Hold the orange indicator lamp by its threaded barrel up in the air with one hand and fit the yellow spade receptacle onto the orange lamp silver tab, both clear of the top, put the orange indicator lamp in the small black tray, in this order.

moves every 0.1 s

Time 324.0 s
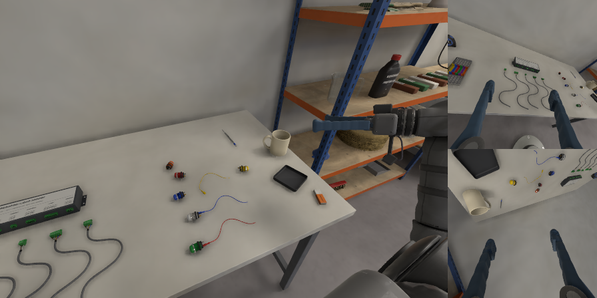C539 R570580377422532553438471427124e610622289 L344588232493545589593472522124e404612141

hold
Le499503503
Le497508509
Le495512514
R498501502501500498460 L502501506499500500460e493513517
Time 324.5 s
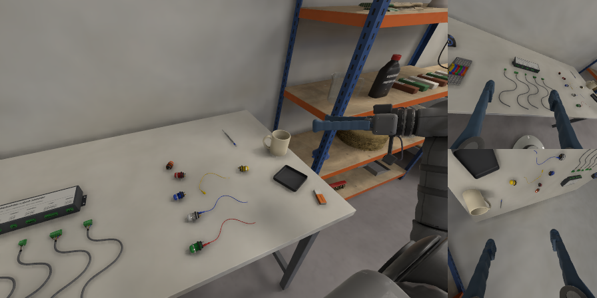C539 R570580377422532553438470427124e610622289 L344588232493545589593472522124e403614143

R493505507505498492460 L508504524496499498460e487509517
R487509513509497486460 L515507544493499497460
R483511517512495481460 L520510559491498495460
R481513519514495479500 L522511565490498495460
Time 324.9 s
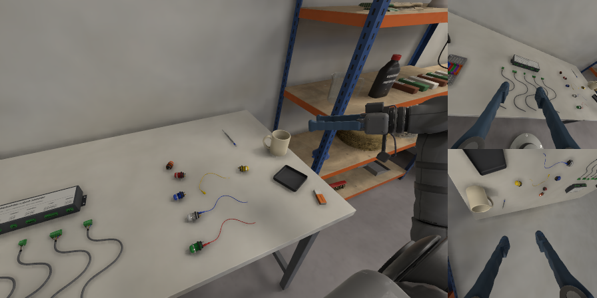C539 R567582380424537554438483424050e612620291 L348589242493550586592471524049e398615148

R481513519514494478500 L523511567490497495470
R481513519513494478500 L523511567490497496500
R481513519513493477500 L524511567491497496500
R481513518512492478500e509482513 L524511567491497496500e452469530
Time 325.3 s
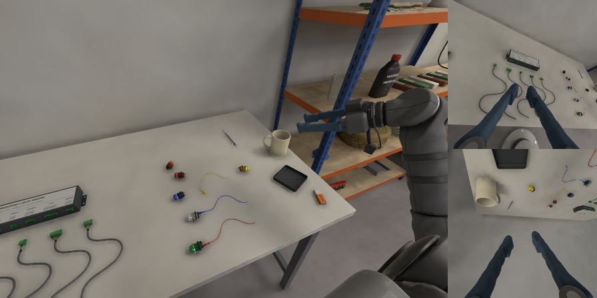C539 R561586386431547555442509419044e615615293 L355593263494560580590469530019e385609154

R481513519512492478500 L524511568491497495500e449461535
R482512518511492479500 L523510565491497495500e448453537
R484511517510492481500 L520509558491497496500e454449535
R486509514509492483500 L517508550493497497500
